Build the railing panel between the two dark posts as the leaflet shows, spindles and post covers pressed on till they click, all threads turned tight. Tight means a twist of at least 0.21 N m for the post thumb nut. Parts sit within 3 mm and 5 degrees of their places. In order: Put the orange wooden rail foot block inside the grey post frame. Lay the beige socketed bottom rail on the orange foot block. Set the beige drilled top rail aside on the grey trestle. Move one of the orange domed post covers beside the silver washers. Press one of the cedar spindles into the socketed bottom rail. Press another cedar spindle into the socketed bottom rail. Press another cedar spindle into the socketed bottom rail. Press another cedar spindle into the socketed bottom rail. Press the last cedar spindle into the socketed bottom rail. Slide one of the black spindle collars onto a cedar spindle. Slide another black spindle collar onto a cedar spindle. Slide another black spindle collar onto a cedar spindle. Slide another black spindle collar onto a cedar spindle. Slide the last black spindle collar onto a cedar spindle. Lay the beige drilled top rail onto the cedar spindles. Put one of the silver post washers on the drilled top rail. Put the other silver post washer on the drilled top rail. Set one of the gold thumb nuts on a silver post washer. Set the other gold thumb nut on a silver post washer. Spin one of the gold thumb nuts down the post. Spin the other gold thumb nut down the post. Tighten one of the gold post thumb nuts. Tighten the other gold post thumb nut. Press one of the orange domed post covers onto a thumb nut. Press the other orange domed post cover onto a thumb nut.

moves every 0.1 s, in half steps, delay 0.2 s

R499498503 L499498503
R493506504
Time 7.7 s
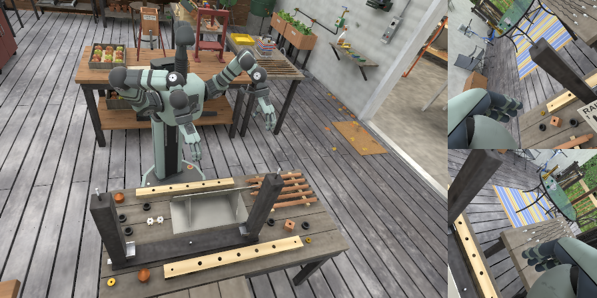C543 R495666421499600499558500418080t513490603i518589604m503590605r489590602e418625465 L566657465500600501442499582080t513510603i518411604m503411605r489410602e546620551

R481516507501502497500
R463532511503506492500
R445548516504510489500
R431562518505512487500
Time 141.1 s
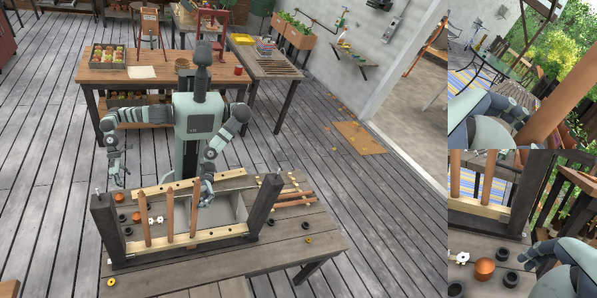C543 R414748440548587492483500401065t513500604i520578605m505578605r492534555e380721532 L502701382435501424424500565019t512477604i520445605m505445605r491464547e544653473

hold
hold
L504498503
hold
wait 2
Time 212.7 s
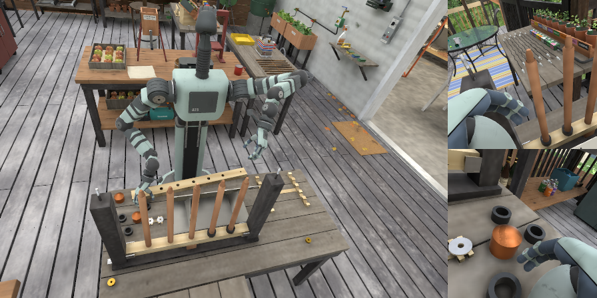C543 R437782431530590469419508442062t513502604i520577605m505577605r492534555e397717510 L555678438445583488466492594053t513494605i520428605m505428605r492467555e613628523

L583558575497490504500
L580558577497488499500
L578558578499486498500e476640596
L576558579498484496500
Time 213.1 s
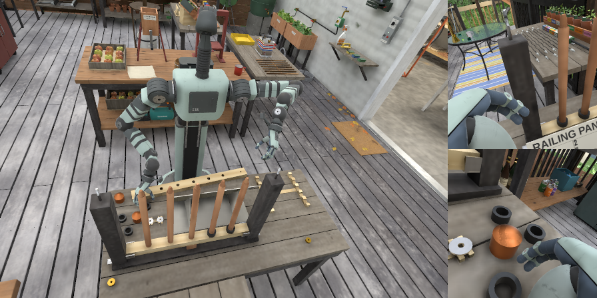C543 R437782431530590469419508442062t513502604i520577605m505577605r492534555e397717510 L571688450444581483462493592053t513494605i520428605m505428605r492467555e621653545

L575558581499484494500
L570554584500482491500e436572591
L567550587502480490500e432536593
L560544591504480489500e429518592
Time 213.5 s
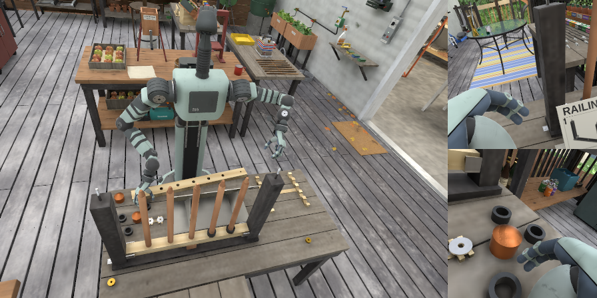C543 R437782431530590469419508442062t513502604i520577605m505577605r492534555e398717510 L588701466447581475452496588053t513494605i520428605m505428605r492467555e612681564

L551536586504482489500e429510579
L538524568504486489500e445504556
R498500501 L525514546503492492500e463494538
L511508522503496496500
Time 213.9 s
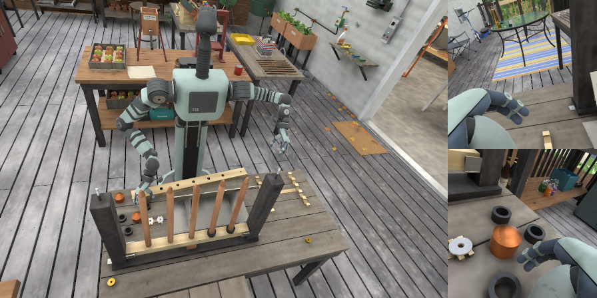C543 R437782431530590469419508442062t513502604i520577605m505577605r492534555e397717510 L603712486457585469439499580053t513494605i520428605m505428605r492467555e597687583

hold
hold
hold
hold
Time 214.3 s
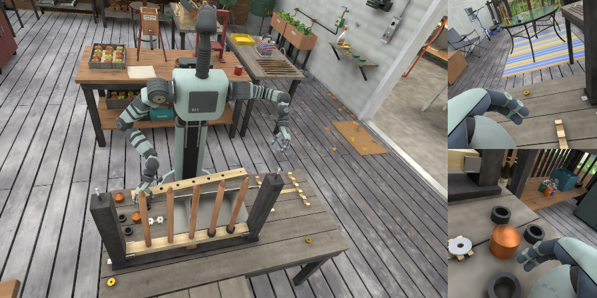C543 R437782431530590469419508442062t513502604i520577605m505577605r492534555e397717510 L607714492462587468436500577053t513494605i520428605m505428605r492467555e592686588

hold
hold
R499500498 L497498499
hold
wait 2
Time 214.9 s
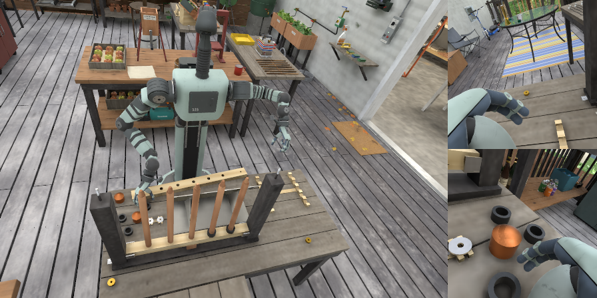C543 R437782431530590469419508442062t513502604i520577605m505577605r492534555e397717510 L607714492462587468436500577053t513494605i520428605m505428605r492467555e592686588

R500506500t500504500i500497500m500497500 L498500501
R501514497t500507500i500494500m500493500
R502522495t500510500i500491500m500490500
R502528495t500511500i500489500m501489500
R501526497t500511500i500489500m501489500
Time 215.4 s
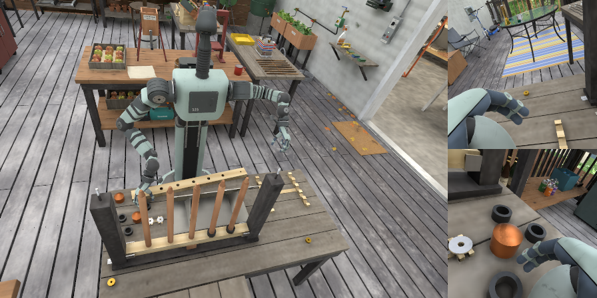C543 R437784431530590469419508442057t513505604i520574605m505574605r492534555e398718509 L607714492462587468436500577053t513494605i520428605m505428605r492467555e592686588

R499518498t500503500i500499500m500498500e506504490
R499510498t500507499i500498499m500497499r500500499e502500490
Rt501513497i499496499m499496498r500500497e501500493
R500502500500500500500m500495498
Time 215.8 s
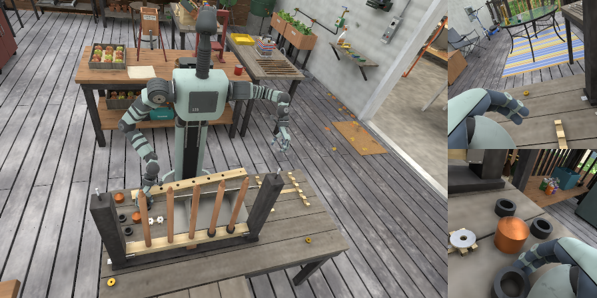C543 R437788430530590469419508442038t513513605i520564606m506564606r492534555e400719509 L607714492462587468436500577053t513494605i520428605m505428605r492467555e592686588

Rt500514497i499492499m500492498
Rt500513498r500500498
Rr500500498
Rr500500498
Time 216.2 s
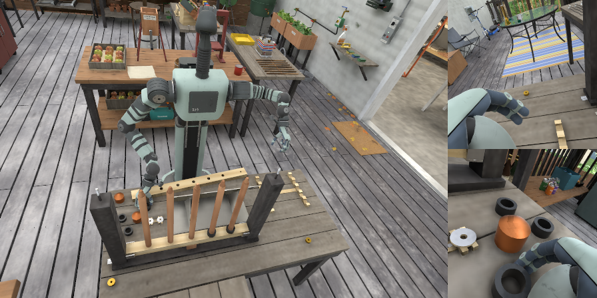C543 R437789430530590469419507442035t513516604i520565605m505564605r492534552e400719508 L607714492462587468436500577053t513494605i520428605m505428605r492467555e592686588

hold
R498498501m500494499r500500498
R498488501
R500472500
R501446497497494499500r500501499
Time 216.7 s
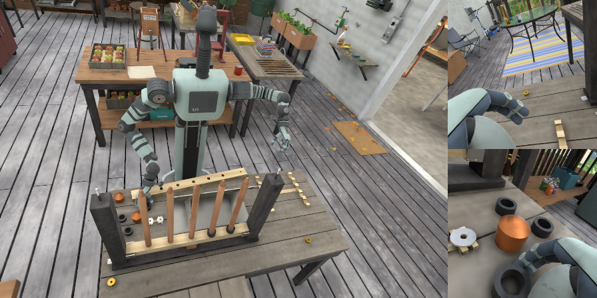C543 R437789430530590469419507442035t513515604i520564605m505563605r492534550e400719508 L607714492462587468436500577053t513494605i520428605m505428605r492467555e592686588

R501420497494488496500
R503400492488476495500
R507386488486466494500r500501499e428422495
R516380479483458493500
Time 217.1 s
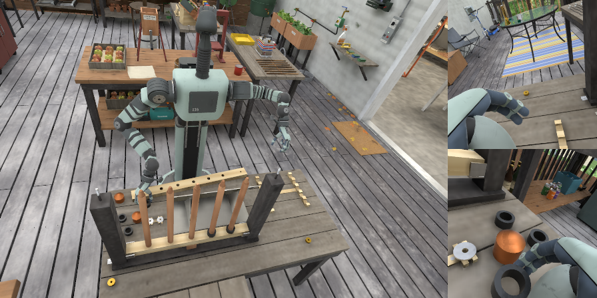C543 R438779429532589468421507439035t513515604i520564605m506563605r492535548e394714507 L607714491462587468436500577053t513494605i520428605m505428605r492467555e592686588

R524378475483454493500
R530380470488454493500
R535382467490456494500
R541386466494458496500
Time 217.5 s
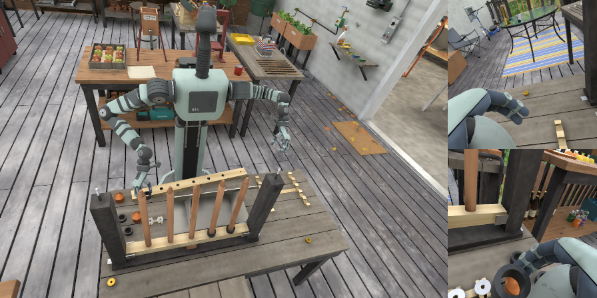C543 R441757426543585469438503421035t513515604i520564605m506563605r492536547e379695503 L606714492462587468436500577053t513494605i520428605m505428605r492467555e592686588

R549386467496460497500
R550388467498464501500
R552388466501468502500e538374446
R556388468502470504500e545390460
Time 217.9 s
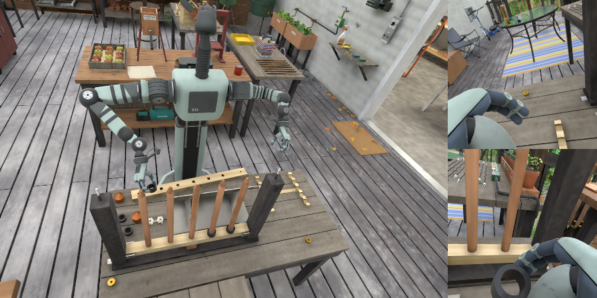C543 R451730419555581481470499405035t513516604i520564605m506563605r492536547e375660482 L606714491462587468436500577053t513494605i520428605m505428605r492467555e592686588

R558388472502472504500
R561388475503476505500
R565388477504478507500
R567390478504480507500
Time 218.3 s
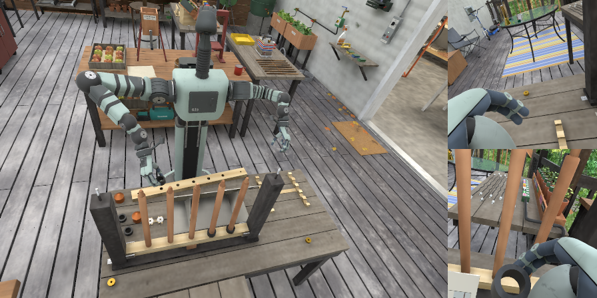C543 R463707413555583495492499400035t513515604i520564605m506563605r492536547e384635472 L606714491462587468436500577053t513494605i520428605m505428605r492467555e592686588

R568392480504480507500
R569392477504482509500
R569396473504484509500
R571406463504484509500
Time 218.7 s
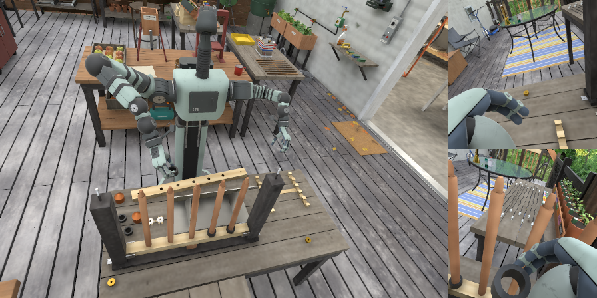C543 R477684409551586505506502400035t513515604i520564605m506563605r492536547e399615470 L607714491462587468436500577053t513494605i520428605m505428605r492467555e592686588

R569420451503486510500
R562444436503490510500
R549470427501492506500
R535494425
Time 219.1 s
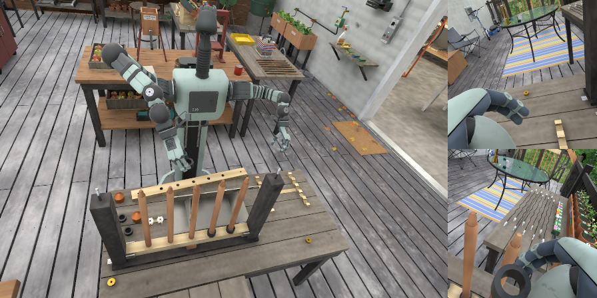C543 R493665401543589513517506402035t513516604i520564605m506563605r492536547e417604468 L607714492462587468436500577053t513494605i520428605m505428605r492467555e592686588

R520508432500498500500
R509512449
R504508467
R500504487
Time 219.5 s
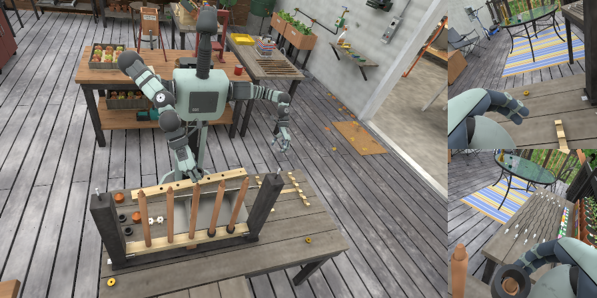C543 R502662386539590516521508403035t513516604i520564605m506563605r492536547e432606459 L607714491462587468436500577053t513494605i520428605m505428605r492467555e592686588

hold
hold
hold
hold
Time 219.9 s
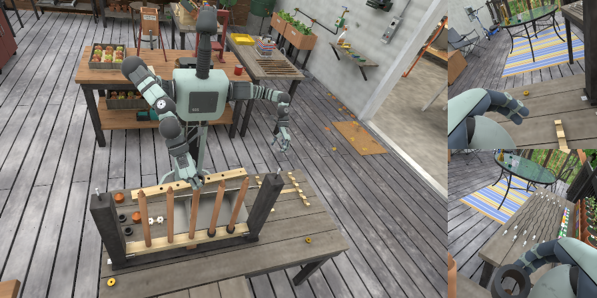C543 R503664382540590516521508403035t513516604i520564605m506563605r492536547e435608456 L607714491462587468436500577053t513494605i520428605m505428605r492467555e592686588

hold
R496498500
hold
hold
hold
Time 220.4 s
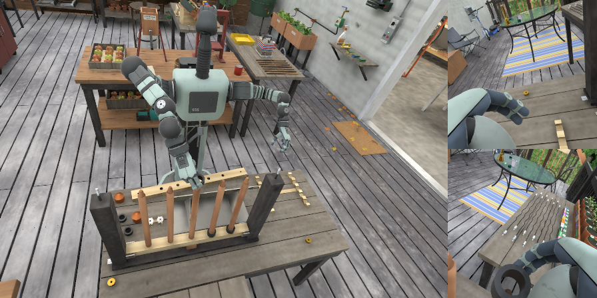C543 R503663382540590516521508403035t513516604i520564605m506563605r492536547e435608456 L607714491462587468436500577053t513494605i520428605m505428605r492467555e592686588

R496506502
R495514504
R495528504
R495538503
R496548502
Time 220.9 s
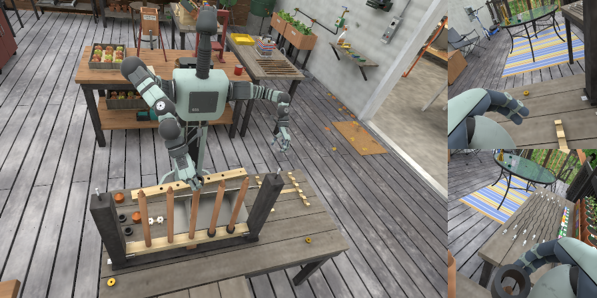C543 R503665382540590516521508403035t513516604i520564605m506563605r492536547e434608456 L607714491462587468436500577053t513494605i520428605m505428605r492467555e592686588

R496552502
R496562502
R496574502
R496594502
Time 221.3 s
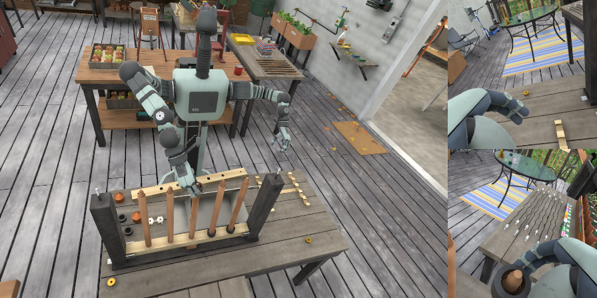C543 R502676382540590516521508403035t513516604i520564605m506563605r492536547e433611453 L607714491462587468436500577053t513494605i520428605m505428605r492467555e592686588

R498608501
R498616501
R498618501
R496618502
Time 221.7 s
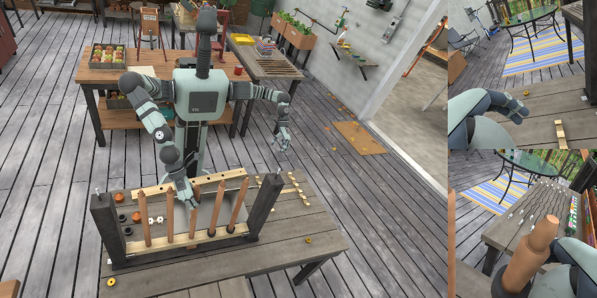C543 R502697382540590516521508403035t513516604i520564605m506563605r492536547e434619447 L607714491462587468436500577053t513494605i520428605m505428605r492467555e592686588

R496616502
R497616504
R496616502
R496616502
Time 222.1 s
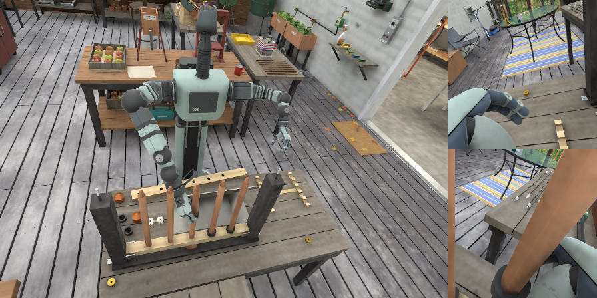C543 R502722382540590517522508403035t513516604i520564605m506563605r492536547e436632440 L607714491462587468436500577053t513494605i520428605m505428605r492467555e592686588

R496612502
R496594502
R496574502
R498546501
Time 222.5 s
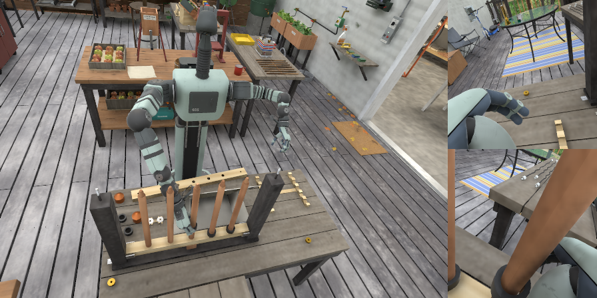C543 R502746382540590517522508403035t513516604i520564605m506563605r492536547e441649435 L607714491462587468436500577053t513494605i520428605m505428605r492467555e592686588

R498524501
R499508503
hold
hold
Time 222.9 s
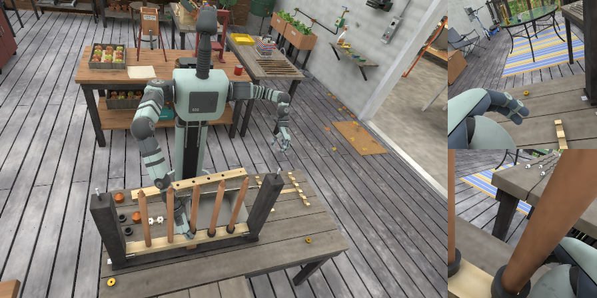C543 R503755382540590517522508403035t513516604i520564605m506563605r492536547e443658434 L607714491462587468436500577053t513494605i520428605m505428605r492467555e592686588

hold
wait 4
R498496501t500507499i500497500m499497500
Rt501500500i500499500m500499500
R498496501t500499500i500501500m500501500
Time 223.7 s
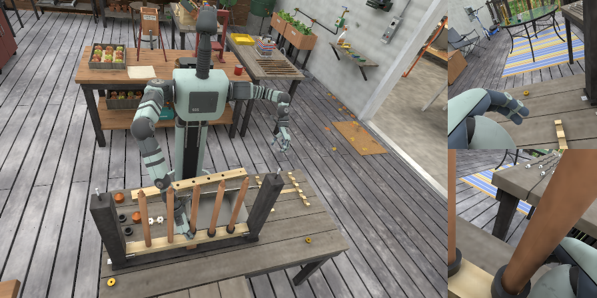C543 R503755382540590517522508403035t513516604i520564605m506563605r492536547e443658434 L607714491462587468436500577053t513494605i520428605m505428605r492467555e592686588

R498494501
R499482503t500499500i500501500m500501500
R499464503i500501500m500501500
R500434500t500495500i500505500m500505500
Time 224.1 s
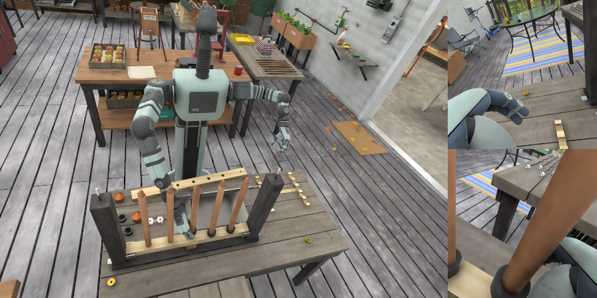C543 R503754382540590517522508403038t513514604i520565605m505565605r492536547e443658434 L607714491462587468436500577053t513494605i520428605m505428605r492467555e592686588

R500406500t500492500i500508500m500508500r500499504
R499384503t500489500i500511500m500511500r500498505e475416517
R500376504t500492500i500507500m500508500r500498506e473416522
R499372503r500499505
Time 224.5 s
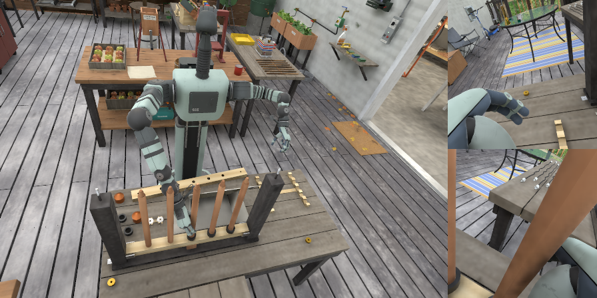C543 R503741382540590516521508403046t513510604i520570605m505569605r492535548e441648435 L607714491462587468436500577053t513494605i520428605m505428605r492467555e592686588

R500372500
R498372501
R499370503
R499372503 L498498501
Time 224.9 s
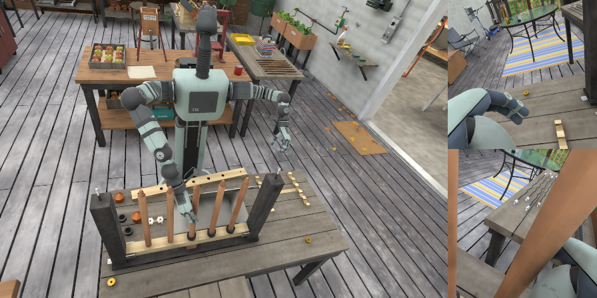C543 R503712382540590516521508403062t513502605i520576605m505577605r492533555e436630441 L607714491462587468436500577053t513494605i520428605m505428605r492467555e592686588

R499372503
R499372503
R498374505
R493386521501500497500
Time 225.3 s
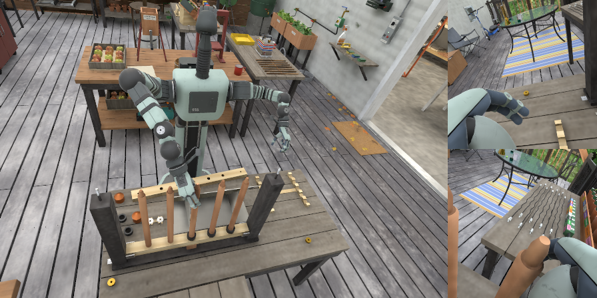C543 R503685382540590516521508403062t513502605i520576605m505577605r492533555e434616449 L607714491462587468436500577053t513494605i520428605m505428605r492467555e592686588

R485402543
R472438567
R462478581
R447526570e432498533
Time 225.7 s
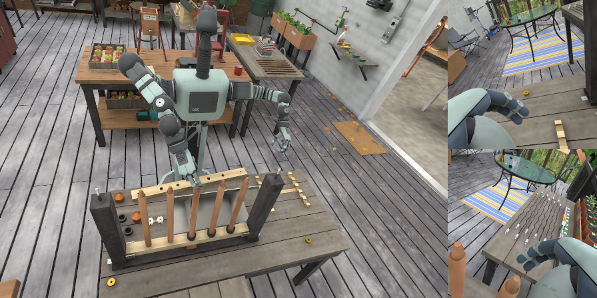C543 R501663388541590516521508403062t513502605i520576605m505577605r492533555e431606459 L607714491462587468436500577053t513494605i520428605m505428605r492467555e592686588

R438564546499502498500e431520514
R433592517e437536495
R432604502499502498500
R431608496497504499500
